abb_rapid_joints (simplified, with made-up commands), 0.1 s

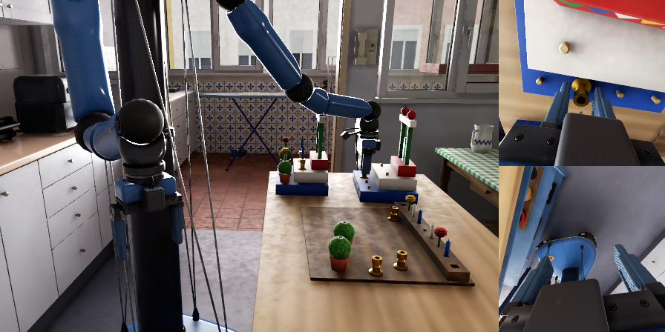R joints 0 8 101 0 -109 0, 480 -216 166, 0 0 -100, 0 -100 0, 94. L joints 80 33 46 0 -80 -32, 175 740 73, 0 -1 -100, 73 -68 0, 35. Torso joints 830. Base. Camera 1123 -431 495, -80 54 -27, 56 83 0
T_ROB_R: MoveAbsJ [0.0,8.1,101.0,0.0,-109.2,0.0], v10, fine, tool0;
T_ROB_R: g_MoveTo 94.0;
T_ROB_L: MoveAbsJ [79.7,33.1,46.5,-0.1,-80.2,-32.5], v10, fine, tool0;
T_ROB_L: g_MoveTo 35.2;
Set_torso [829.7];
Set_base [0.0,0.0,0.0];

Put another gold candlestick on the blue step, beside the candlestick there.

T_ROB_L: MoveAbsJ [79.6,31.4,54.2,-0.1,-86.2,-32.4], v400, fine, tool0;
T_ROB_L: g_MoveTo 40.2;
